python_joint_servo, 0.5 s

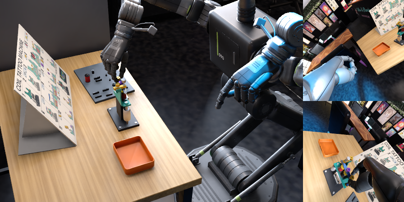R joints 122 29 -95 96 88 -66 41, 540 -25 1017, -1 -1 -100, 86 51 -1, 4, tips 16 34 124, 16 61 125, 6 44 65, -10 42 58, -22 40 53. L joints 31 112 19 106 111 -87 22, 361 416 1162, 0 0 -100, -100 0 0, 0, tips 33 -78 95, 28 -110 121, 6 -40 64, -10 -38 59, -22 -38 54. Torso joints 192. Base. Camera 916 1040 1798, -34 -71 -62, -90 43 0
right.servo_j([2.134, 0.500, -1.655, 1.677, 1.542, -1.144, 0.709])
right.gripper.move(0.004)
right.move_thumb(0.016, 0.034, 0.124)
right.move_index(0.016, 0.061, 0.125)
right.move_middle(0.006, 0.044, 0.065)
right.move_ring(-0.010, 0.042, 0.058)
right.move_little(-0.022, 0.040, 0.053)
left.servo_j([0.537, 1.956, 0.331, 1.846, 1.944, -1.520, 0.379])
left.gripper.move(0.000)
left.move_thumb(0.033, -0.078, 0.095)
left.move_index(0.028, -0.110, 0.121)
left.move_middle(0.006, -0.040, 0.064)
left.move_ring(-0.010, -0.038, 0.059)
left.move_little(-0.022, -0.038, 0.054)
torso.move(0.192)
base.move(0.000, 0.000, 0.000)

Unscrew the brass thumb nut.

right.servo_j([2.274, 0.186, -1.818, 1.530, 1.499, -1.643, 1.826])
right.gripper.move(0.003)
right.move_little(-0.021, 0.040, 0.052)
left.servo_j([0.536, 1.959, 0.333, 1.845, 1.946, -1.521, 0.380])
left.move_ring(-0.010, -0.037, 0.059)
